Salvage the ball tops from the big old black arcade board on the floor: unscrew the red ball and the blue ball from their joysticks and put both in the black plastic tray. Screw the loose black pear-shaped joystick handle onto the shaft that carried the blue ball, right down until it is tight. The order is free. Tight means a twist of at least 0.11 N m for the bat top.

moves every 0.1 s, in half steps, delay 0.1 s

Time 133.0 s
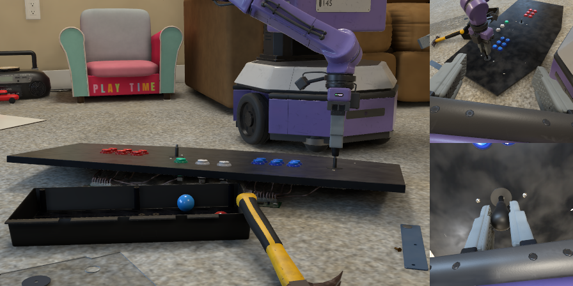C513 R566577563496599488521513597025e501481599 L635517616412532466476533591094e699439691

hold
hold
hold
R500500500499492503500
R500500500501452506500
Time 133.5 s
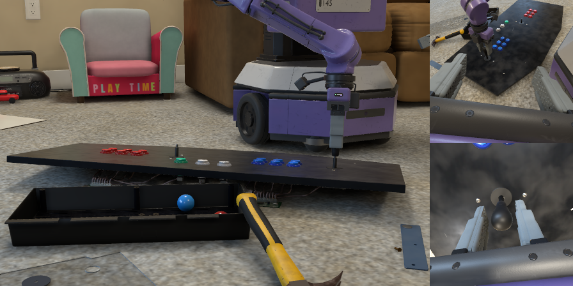C513 R566577563496599487521513597040e500481599 L635517616412532466476533591094e699439691

R500498500504404512500
R500498500507368517500
R500498500506356520500
R500500500506354520500
R500500500506354520500
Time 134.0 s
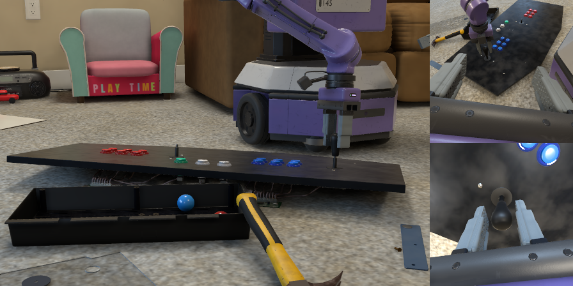C513 R566576563496599487455510589040e502478598 L635517616412532466476533591094e699439691

R500500500505354518500
R499500498505354518500e507482496
R500500500508354519500
R500500500506354520500
R500498500506354520500
